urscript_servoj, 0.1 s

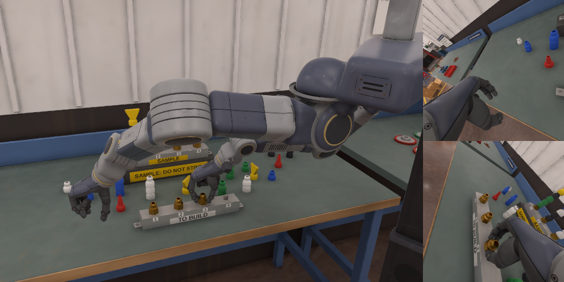R joints 0 39 -65 78 13 -64 37, 482 115 907, 1 1 -100, 87 50 2, 22, tips 15 27 124, 23 65 125, 6 65 125, -10 41 58, -21 40 53. L joints 68 99 -124 83 69 -29 56, 538 461 993, 0 0 -100, -94 -34 0, 38, tips 15 -20 124, 23 -74 125, 6 -73 125, -10 -40 66, -21 -39 60. Torso joints 685. Base. Camera -221 866 1555, 61 -68 -40, -74 -67 2
servoj([0.0012, 0.6813, -1.1394, 1.3652, 0.2272, -1.1210, 0.6513]) # right
rq_move(196) # right
set_thumb([0.015, 0.027, 0.124]) # right
set_index([0.023, 0.065, 0.125]) # right
set_middle([0.006, 0.065, 0.125]) # right
set_ring([-0.010, 0.041, 0.058]) # right
set_little([-0.021, 0.040, 0.053]) # right
servoj([1.1844, 1.7286, -2.1629, 1.4502, 1.2060, -0.5059, 0.9706]) # left
rq_move(153) # left
set_thumb([0.015, -0.020, 0.124]) # left
set_index([0.023, -0.074, 0.125]) # left
set_middle([0.006, -0.073, 0.125]) # left
set_ring([-0.010, -0.040, 0.066]) # left
set_little([-0.021, -0.039, 0.060]) # left
set_torso([0.685])
set_base([0.000, 0.000, 0.0000])

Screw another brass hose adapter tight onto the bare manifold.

servoj([-0.2136, 0.6988, -1.0388, 1.2798, -0.0156, -1.3928, 1.1629]) # right
rq_move(235) # right
set_thumb([0.017, 0.046, 0.118]) # right
set_index([0.022, 0.054, 0.122]) # right
set_middle([0.006, 0.052, 0.120]) # right
set_ring([-0.011, 0.042, 0.057]) # right
set_little([-0.021, 0.041, 0.051]) # right
servoj([1.1836, 1.7276, -2.1632, 1.4492, 1.2050, -0.5057, 0.9713]) # left
rq_move(152) # left
set_thumb([0.016, -0.020, 0.124]) # left
set_base([0.000, 0.000, -0.0001])
